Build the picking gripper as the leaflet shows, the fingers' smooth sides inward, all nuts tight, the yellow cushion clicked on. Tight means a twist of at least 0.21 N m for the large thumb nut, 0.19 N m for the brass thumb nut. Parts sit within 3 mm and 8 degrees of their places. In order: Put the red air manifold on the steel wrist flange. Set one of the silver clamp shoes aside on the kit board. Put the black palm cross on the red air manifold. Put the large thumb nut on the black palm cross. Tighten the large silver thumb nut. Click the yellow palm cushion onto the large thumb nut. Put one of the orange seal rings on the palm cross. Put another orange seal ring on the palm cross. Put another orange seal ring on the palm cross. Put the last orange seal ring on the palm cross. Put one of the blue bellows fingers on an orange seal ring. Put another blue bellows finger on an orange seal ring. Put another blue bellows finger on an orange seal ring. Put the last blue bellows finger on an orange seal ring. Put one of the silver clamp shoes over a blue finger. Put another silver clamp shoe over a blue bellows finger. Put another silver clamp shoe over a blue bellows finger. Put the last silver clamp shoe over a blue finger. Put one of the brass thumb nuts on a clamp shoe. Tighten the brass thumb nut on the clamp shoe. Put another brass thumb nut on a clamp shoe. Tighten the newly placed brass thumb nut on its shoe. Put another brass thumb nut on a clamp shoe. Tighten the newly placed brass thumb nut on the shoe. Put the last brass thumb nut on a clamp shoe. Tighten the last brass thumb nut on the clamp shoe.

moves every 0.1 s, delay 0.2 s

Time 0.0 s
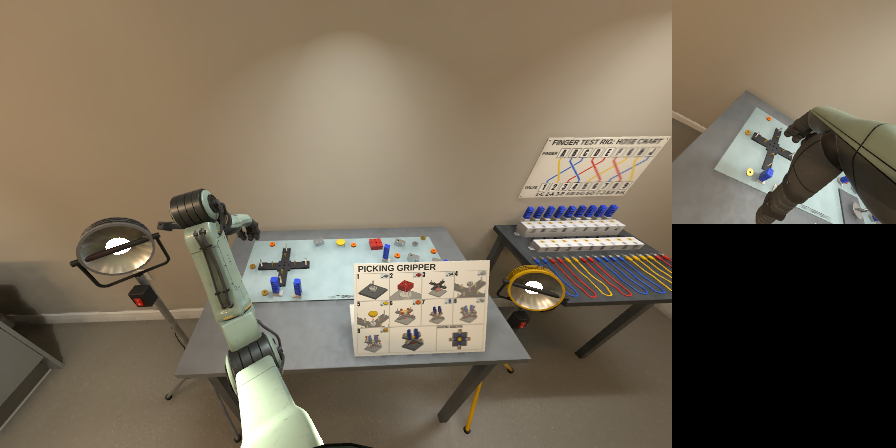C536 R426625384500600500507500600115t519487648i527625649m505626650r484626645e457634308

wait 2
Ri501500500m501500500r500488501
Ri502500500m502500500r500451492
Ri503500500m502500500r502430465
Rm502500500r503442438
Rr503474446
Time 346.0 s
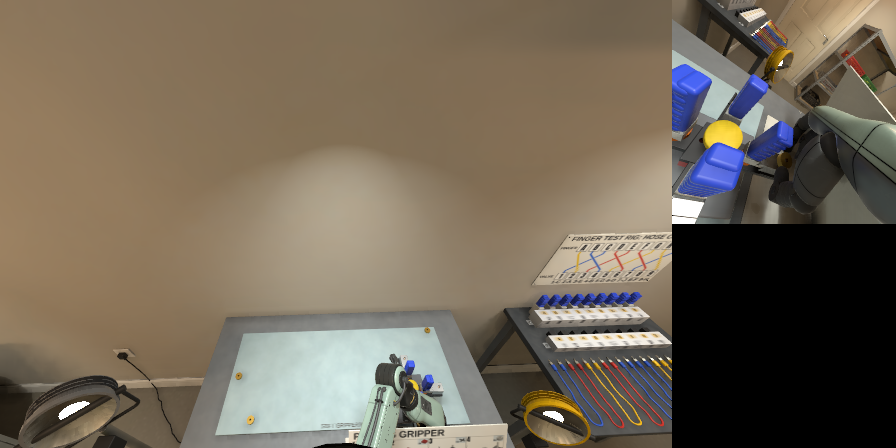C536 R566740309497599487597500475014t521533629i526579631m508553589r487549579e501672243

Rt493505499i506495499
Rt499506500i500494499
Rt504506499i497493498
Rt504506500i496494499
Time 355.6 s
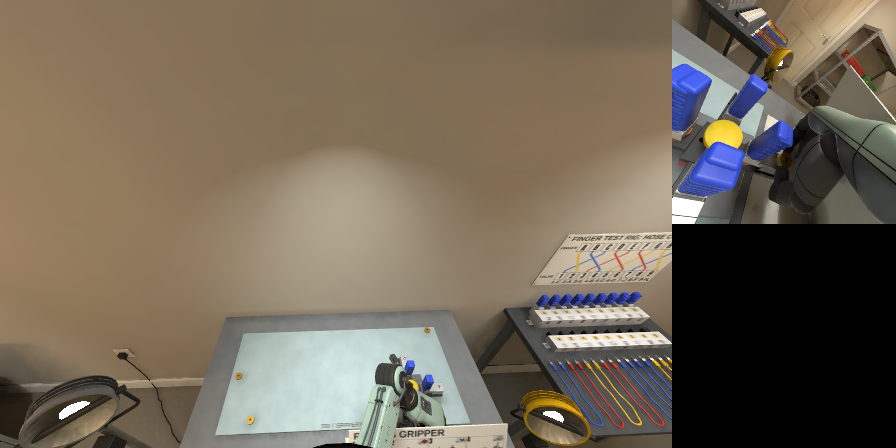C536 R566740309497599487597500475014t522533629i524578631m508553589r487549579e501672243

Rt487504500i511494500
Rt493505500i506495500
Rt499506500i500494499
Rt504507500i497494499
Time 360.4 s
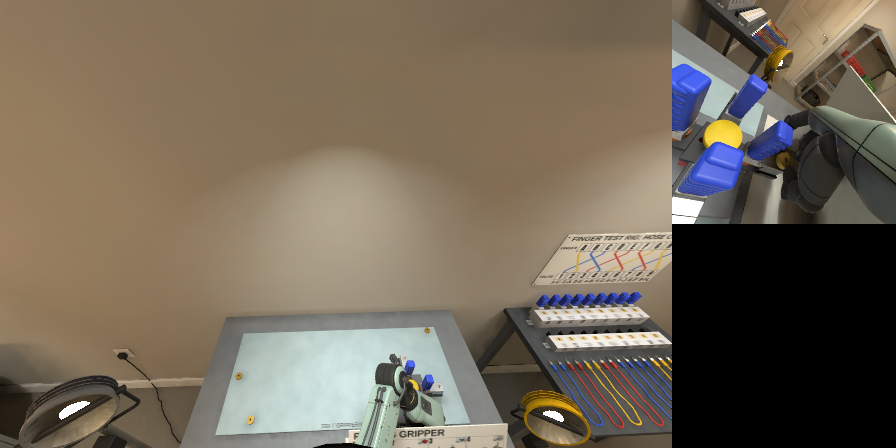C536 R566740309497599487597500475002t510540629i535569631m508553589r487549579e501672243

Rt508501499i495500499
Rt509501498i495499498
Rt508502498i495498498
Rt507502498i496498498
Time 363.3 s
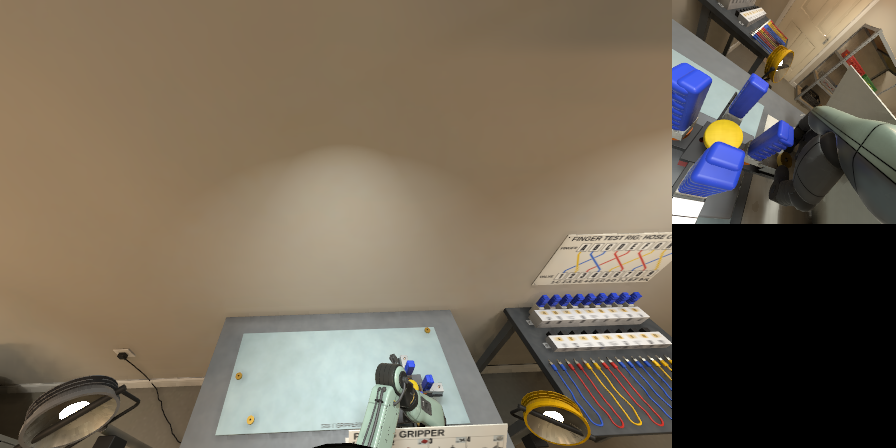C536 R566740309497599487597500475011t522534629i524577631m508553589r487548580e501672243

Rt500500499i500499499
Rt500503499i500498498m500500499r500500498
Rt500504499m500500496r500500496
Ri500497499
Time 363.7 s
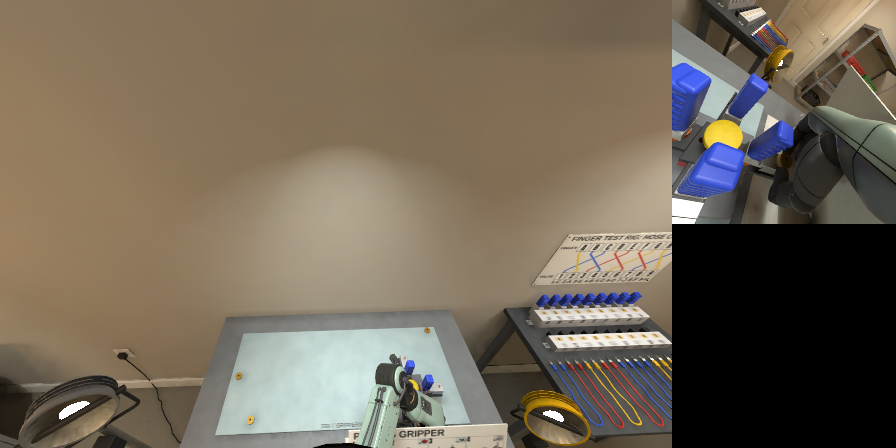C536 R566740309497599487597500475012t522532629i524573631m508553589r487548580e501672243

Rm500500496r500500496
Rm500500496r500500497
Rm500500496r500501497
Rm500500497r500501498
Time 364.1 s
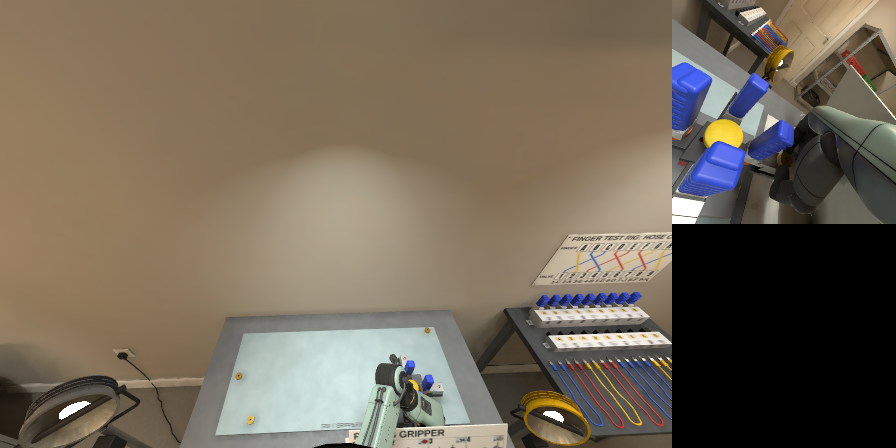C536 R566740309497599487597500475009t522535629i524573631m508553585r487548576e501672243

hold
Rm500500499r500501498
hold
hold
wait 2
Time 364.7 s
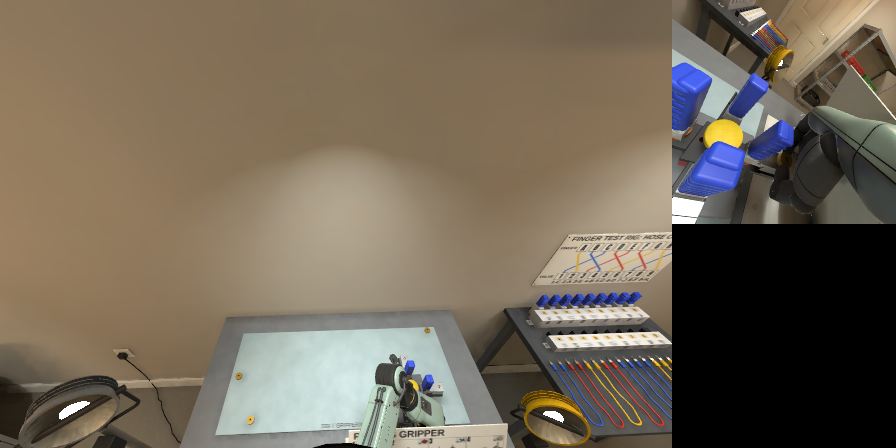C536 R566740309497599487597500475009t522535629i524573631m508553580r487550571e501672243

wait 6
Rt500502499i500498499m500500501r500500501
Rt500499500i500503500m500500503r500500502
Rt500497500i501505500m500500504r500499503
Rt496498500i505503500r500499503
Rt490500500i509500500m500500503r500500503
Rt487503500i512496500
Rt488504500i509495500m500500502r500500502
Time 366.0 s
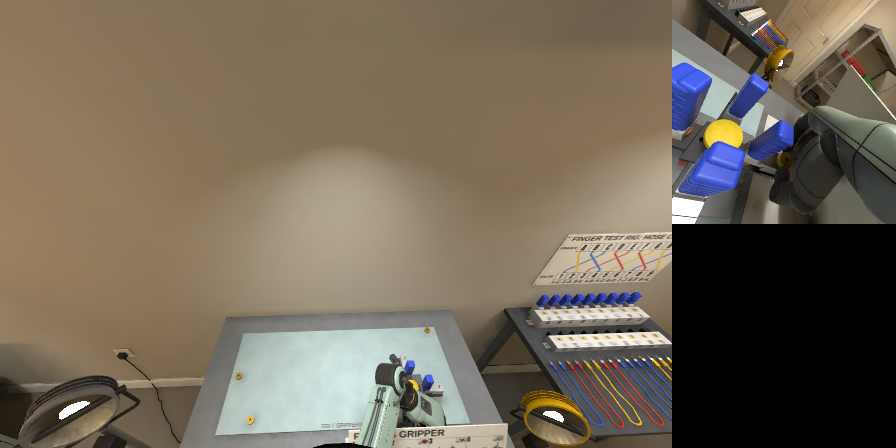C536 R566740309497599487597500475013t520533629i527577631m508553584r487549574e501672243

Rt495505500i504494500m500500502r500500502
Rt501506499i499494499
Rt504507499i496493499
Rt505504500m500501501r500500501
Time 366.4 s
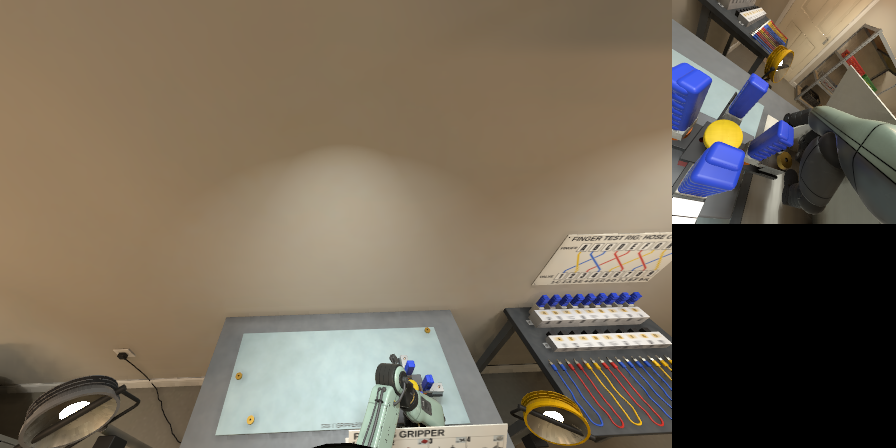C536 R566740309497599487597500475005t507537629i538571631m508552587r487549577e501672243

Ri497497499
Rt505502499i497498498
Rt506501498i496499498
Rt507501498i495499498
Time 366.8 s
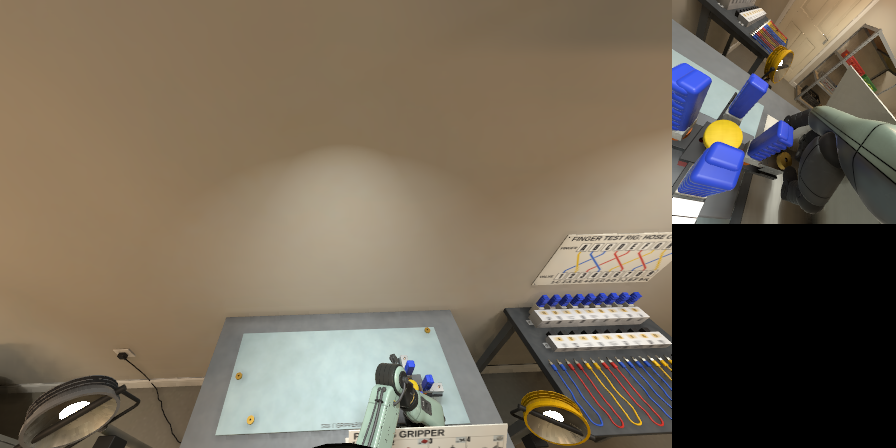C536 R566740309497599487597500475002t510540629i535568631m508553588r487549578e501672243

Rt508501499i494499499m500500501
Rt508501499i494498499r500500501
Rt508501499i495497498
R501500500i497497498
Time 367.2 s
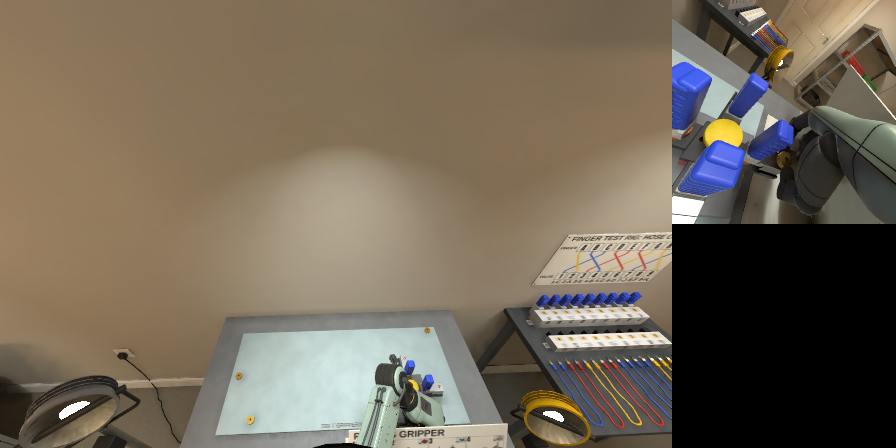C536 R566740309497599487597500475006t515538629i529572631m508553589r487549578e501672243

Rt504498499i498500499
Rt503497499i499503499
Rt502496499i500504499
Rt498498500i502503500
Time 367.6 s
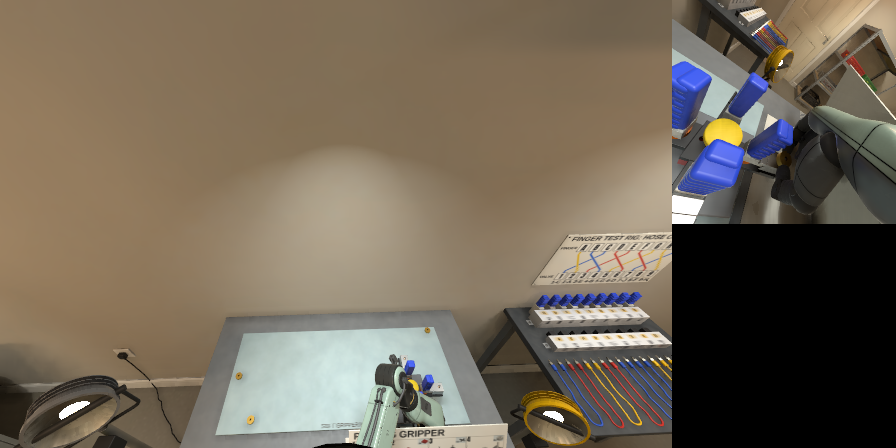C536 R566740309497599487597500475009t521535629i524574631m508553589r487549579e501672243

Rt492500500i507500500
Rt487502500i511497500
Rt487504500i511495500
Rt493505500i506495500
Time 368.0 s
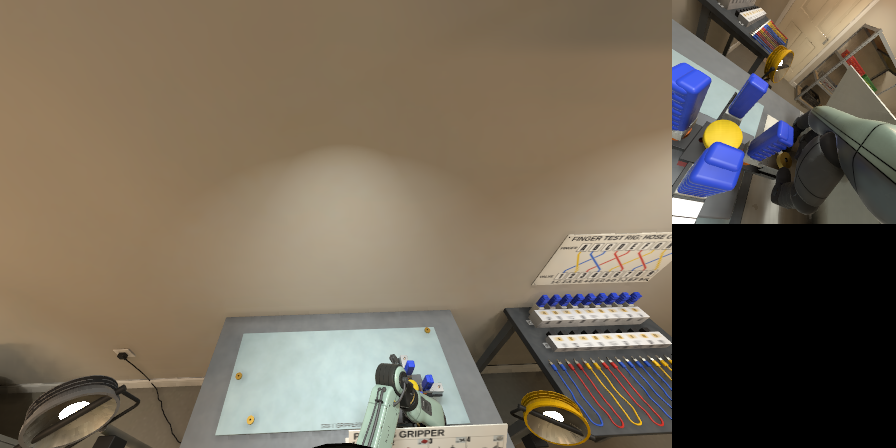C536 R566740309497599487597500475013t517533628i529577631m508553589r487549579e501672243

Rt499506500i501494499
Rt503506500i497493499
Rt504506499i496494498
Rt504503499i497497499
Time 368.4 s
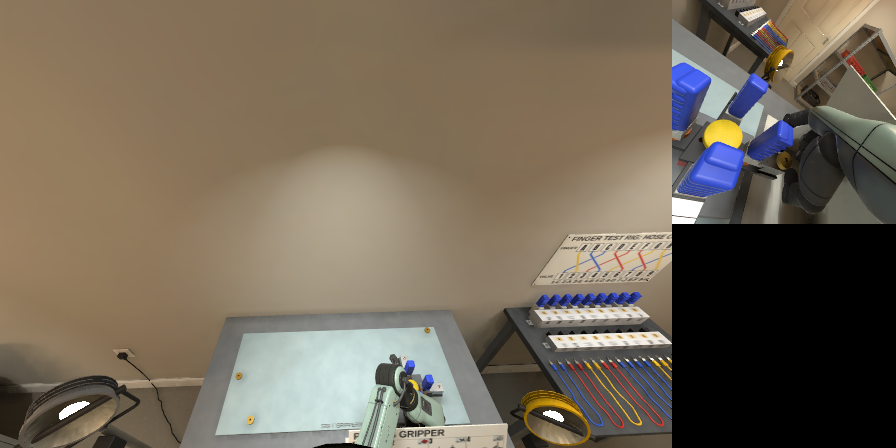C536 R566740309497599487597500475004t508539629i537570630m508553589r487549579e501672243

Rt505502499i497498499
Rt505501499i496498499
Rt507501499i496499499
Rt508501499i495499498
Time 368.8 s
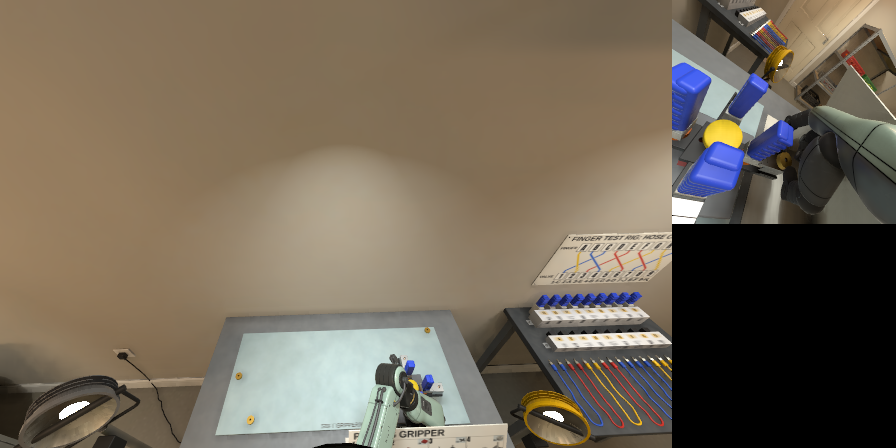C536 R566740309497599487597500475002t510539629i534569631m508553589r487549579e501672243

Rt508501499i494499498
Rt508501498i494498498
Rt507502498i495497498
hold
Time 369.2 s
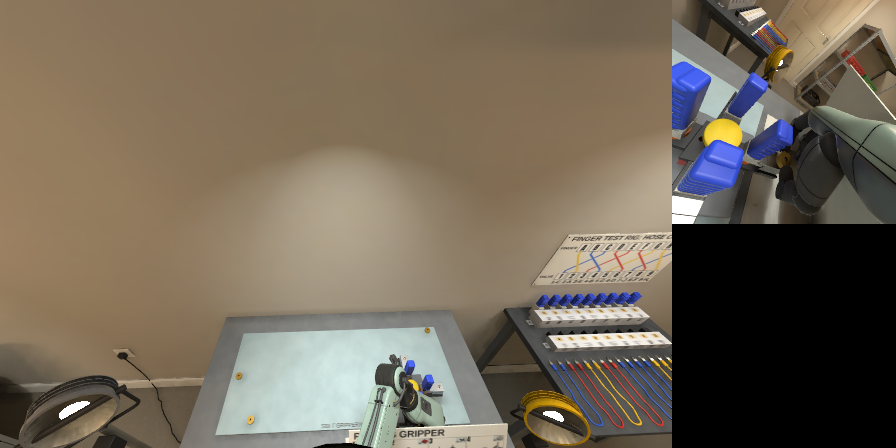C536 R566740309497599487597500475007t517537629i528573631m508553589r487549579e501672243

Rt503497500i499501500
Rt502496500i501504500
Rt500496500
Rt495499499i506502499
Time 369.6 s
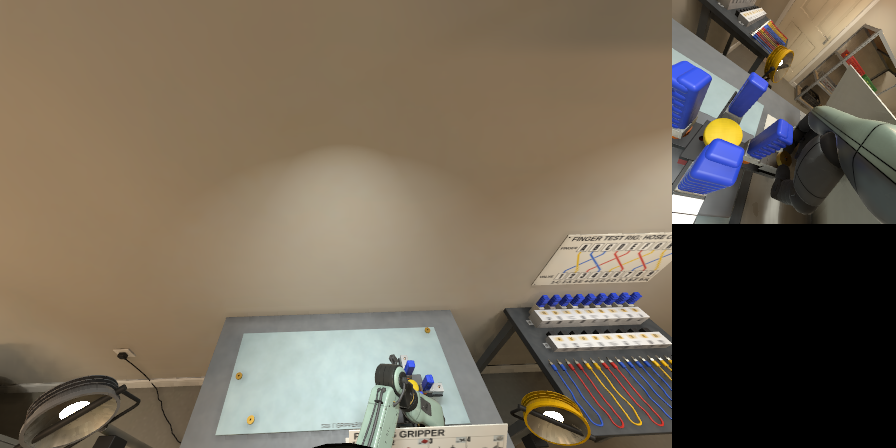C536 R566740309497599487597500475010t521535629i524575631m508553589r487549579e501672243

Rt489501500i510498500
Rt487504500i512495500
Rt490505500i508494500
Rt496505499i502494499
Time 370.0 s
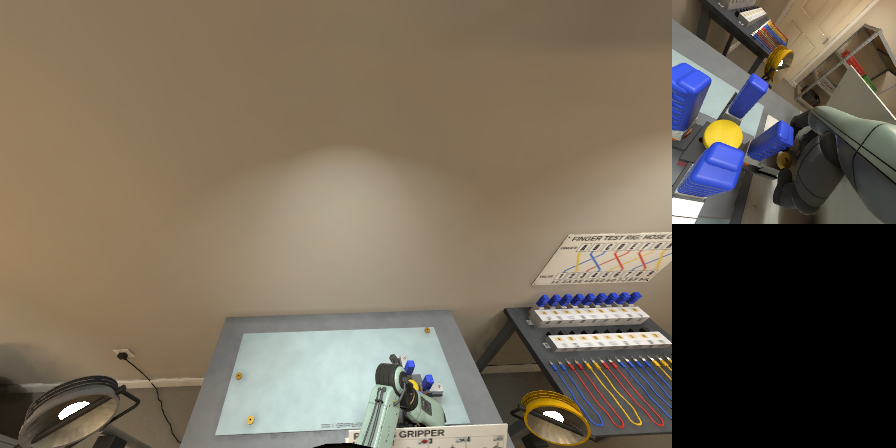C536 R566740309497599487597500475012t514533629i533576631m508553589r487549579e501672243

Rt502506500i498494499
Rt504506499i496494498
Rt505504500i497496499
Ri497498499
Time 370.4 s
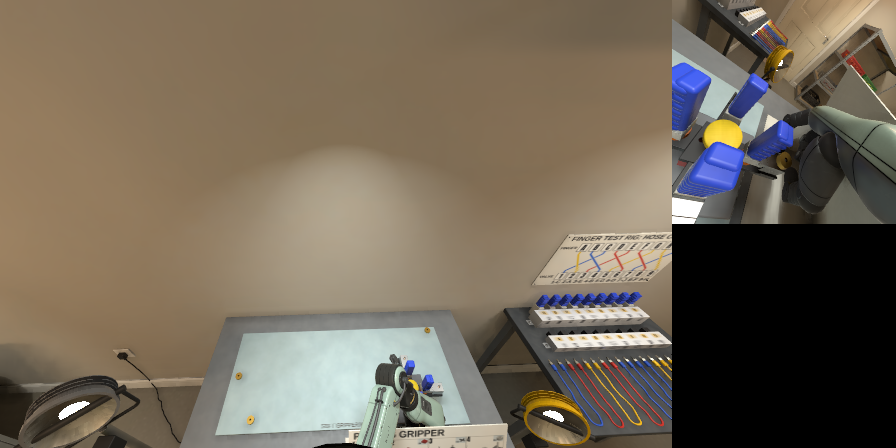C536 R566740309497599487597500475002t508540629i536568630m508553589r487549579e501672243

Rt505501499i497498499
Rt506501499i496499499
Rt507501499i495499499
Rt508501499i494499499
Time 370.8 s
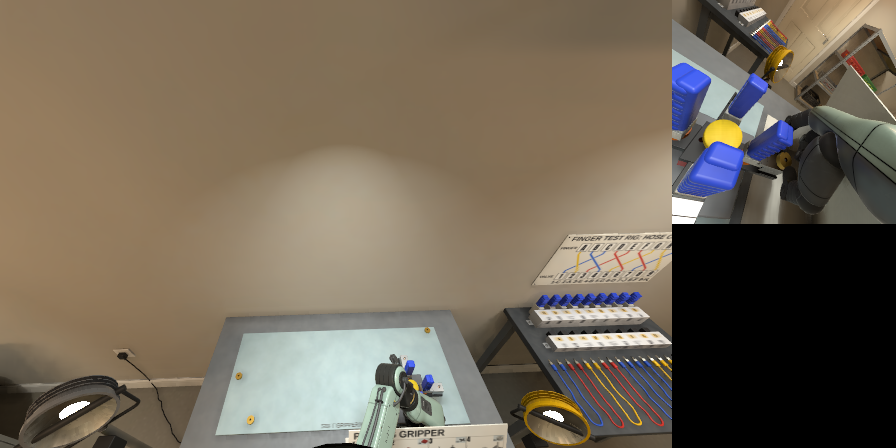C536 R566740309497599487597500475003t511539629i534569631m508553589r487549579e501672243

Rt508501498i494498498
Rt508501498i495497498
hold
Rt503498500i498500499
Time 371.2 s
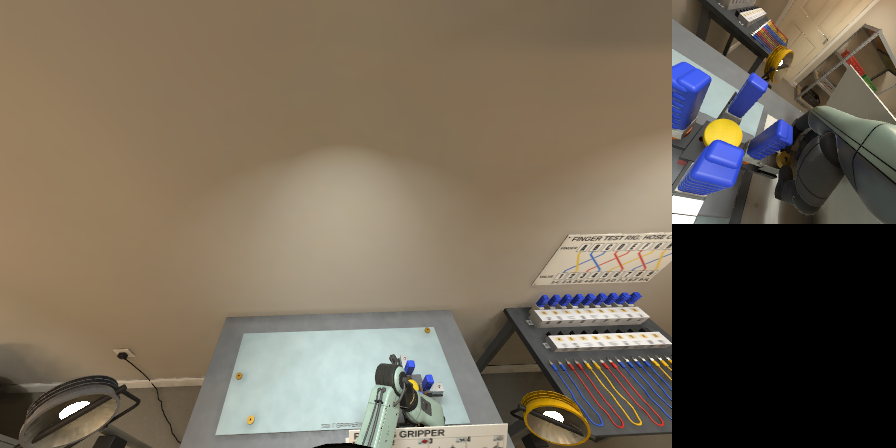C536 R566740309497599487597500475007t518537629i527573632m508553589r487549579e501672243

Rt502497500i499503499
Rt501496499i500504499
Rt498498500i504503500
Rt492500500i509500500
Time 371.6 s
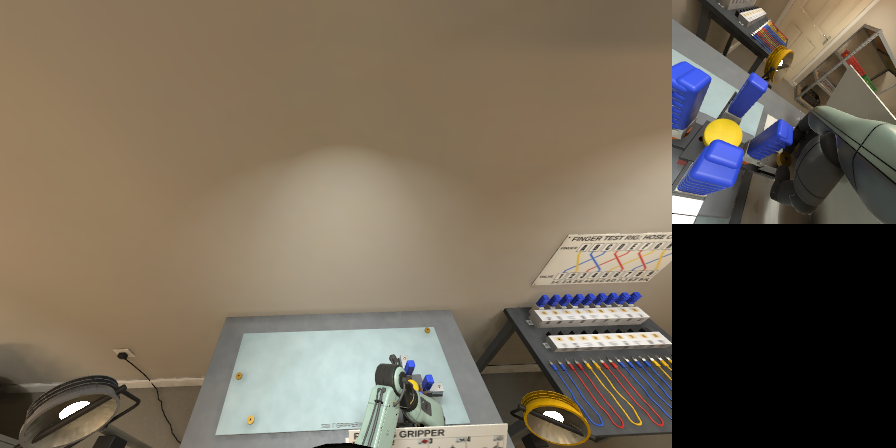C536 R566740309497599487597500475011t521534629i524575631m508553589r487549579e501672243

Rt487502500i512496500
Rt488504500i510494500
Rt493505500i504494500
Rt500506499i499494499
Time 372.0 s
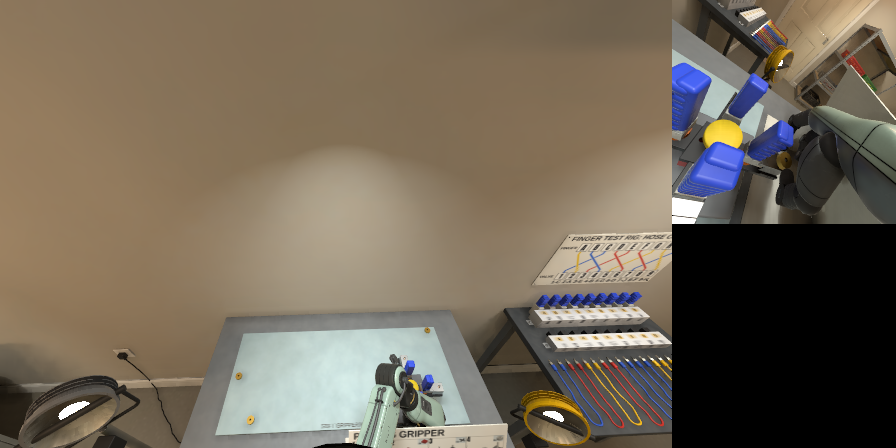C536 R566740309497599487597500475011t511534629i535575631m508553589r487549579e501672243

Rt504507499i496494498
Rt505505500
Rt504503500
Rt505502499i497498499
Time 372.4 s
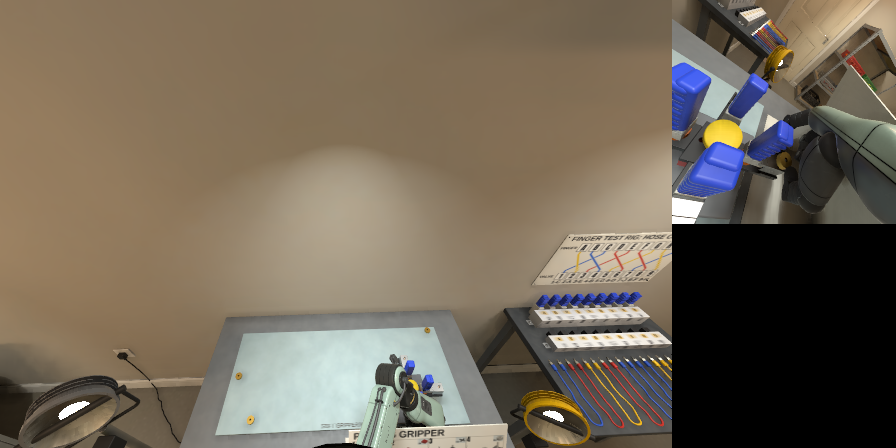C536 R566740309497599487597500475002t509540628i536568630m508553589r487549579e501672243

Rt506501499i496498499
Rt507500499i495499499
Rt508501499i495499499
Rt508501498i494499498
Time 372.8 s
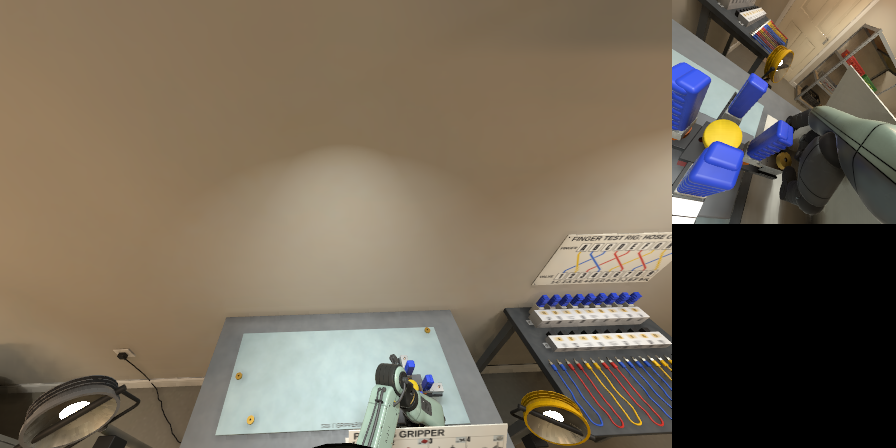C536 R566740309497599487597500475004t512538629i533570631m508553589r487549579e501672243

Rt508501498i495498498
Rt507502498i496497498
Rt504498500i497499499
Rt502497500i498502500
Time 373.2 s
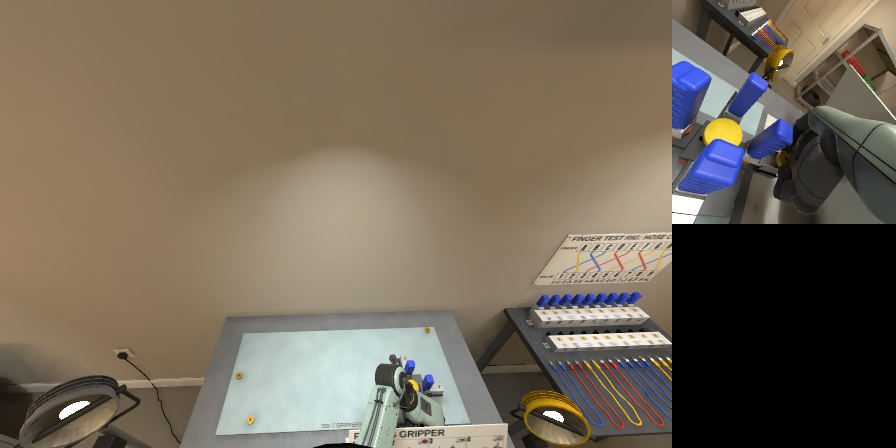C536 R566740309497599487597500475007t519537629i526574631m508553589r487549579e501672243

Rt502496500i500504500
Rt499498499i502503499
Rt494499500i507501500
Rt488502500i511497500
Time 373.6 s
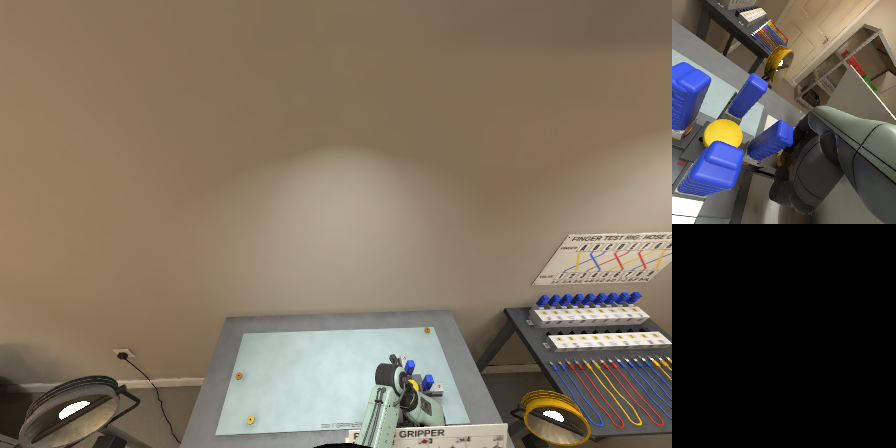C536 R566740309497599487597500475013t522533629i524577631m508553589r487549579e500672243

Rt487504500i512495500
Rt491505500i507495500
Rt498505499i501495499
Rt503506500i497494499
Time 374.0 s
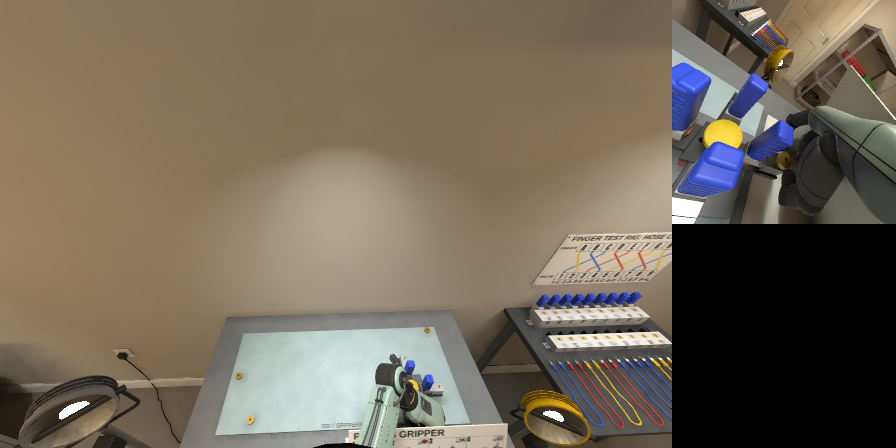C536 R566740309497599487597500475009t509535629i537573631m508553589r487549579e501672243

Rt505506499i496493498
Rt504504500i497496499
Rt504502499
Rt505501499i496498499
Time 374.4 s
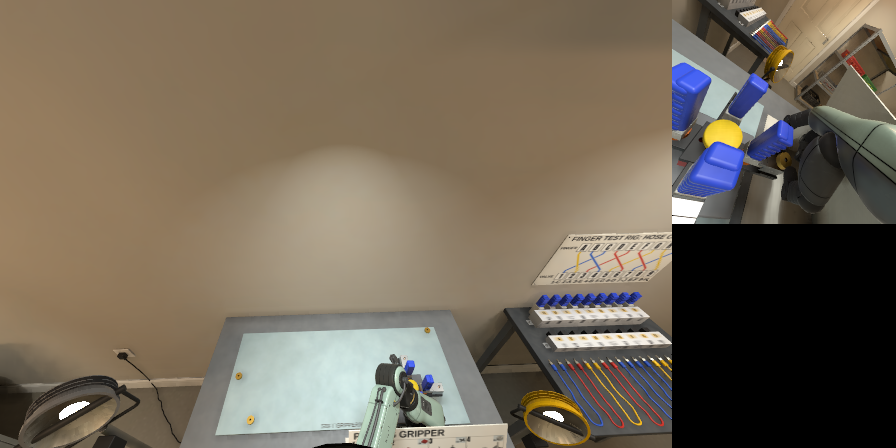C536 R566740309497599487597500475001t509540629i536568630m508553589r487549579e501672243

Rt506501499i495499499
Rt507501499i494499498
Rt508501499i494499498
Rt508501498i495498498
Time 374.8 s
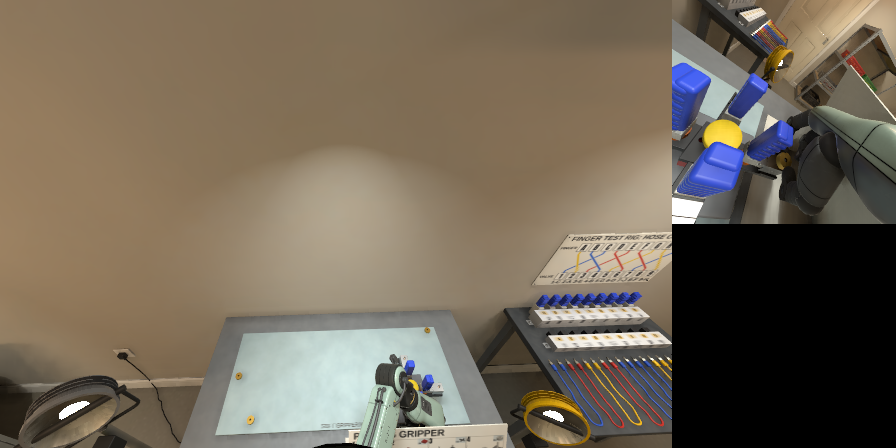C536 R566740309497599487597500475004t512538629i532570631m508553589r487549579e501672243

Rt508502498i496497498
hold
Rt503498500i498501500
Rt502496500i500504500
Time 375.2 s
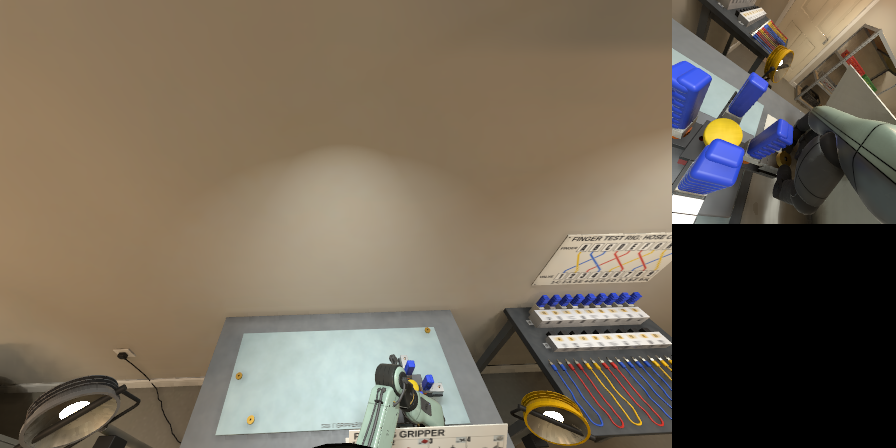C536 R566740309497599487597500475008t520537629i525574631m508553589r487549579e501672243

hold
Rt496498499i504502499
Rt490500500i509499500
Rt486503500i512495500
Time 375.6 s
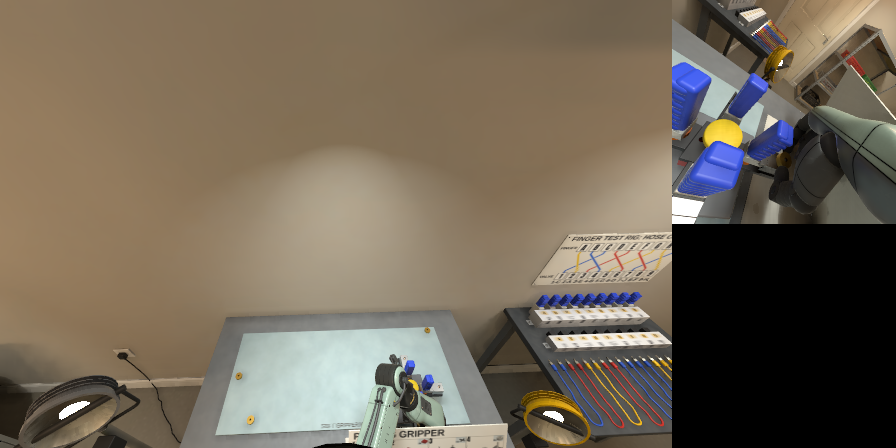C536 R566740309497599487597500475013t522533629i525577631m508553589r487549579e501672243

Rt489504500
Rt495505500i503494499
Rt501506500i499494499
Rt504507499i497493498
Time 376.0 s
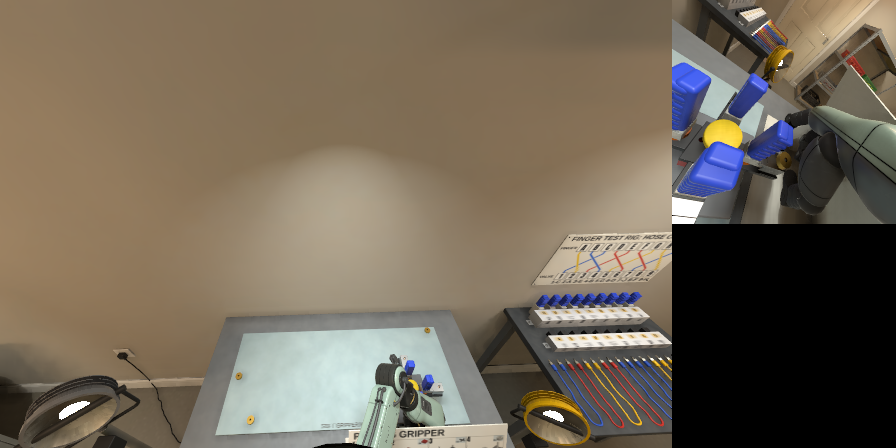C536 R566740309497599487597500475008t507536629i537573631m508553589r487549579e501672243

Rt505505499
Rt504503499i497497499
Rt505502499i497498499
Rt506501499i496499499
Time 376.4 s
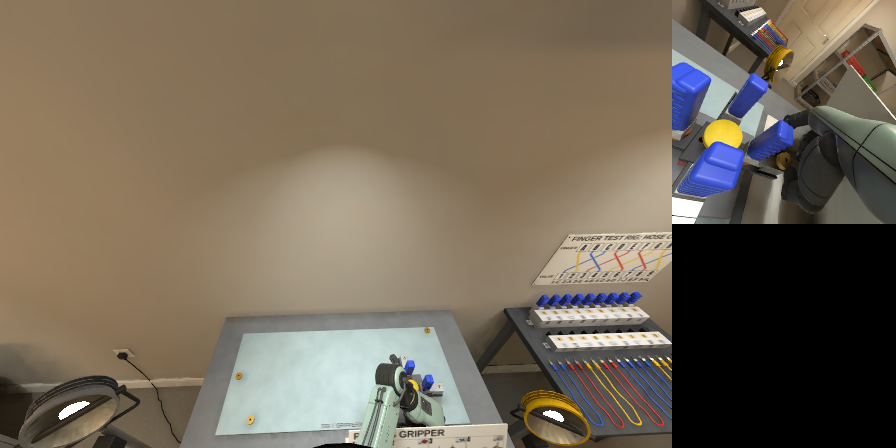C536 R566740309497599487597500475001t509540629i536568630m508553589r487549579e501672243

Rt507501499i495499499
Rt508501499i494499499
Rt508501498i494499498
Rt508501498i495498498
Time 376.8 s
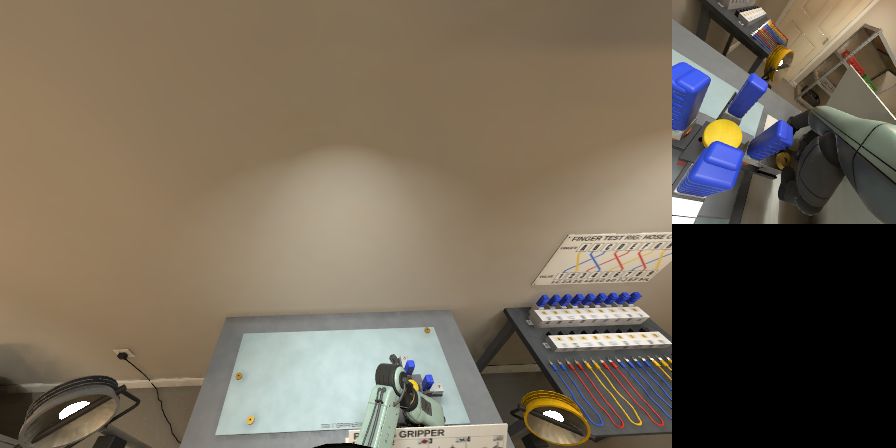C536 R566740309497599487597500475005t513538629i532571631m508553589r487549579e501672243

Rt507502498i496497498
Rt503498500i497500500
Rt502497499i499502499
Rt501496499i500504499
